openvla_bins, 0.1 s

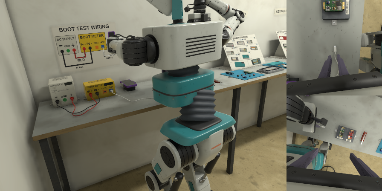R 319 -293 1099, 8 94 34, 85 -24 47, 128. L 147 -72 1217, 7 94 34, 52 25 -82, 22. Base. Camera 424, -8 -94 -34

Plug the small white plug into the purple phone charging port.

128 128 128 128 128 128 255 133 129 128 128 132 129 43 128 128 128
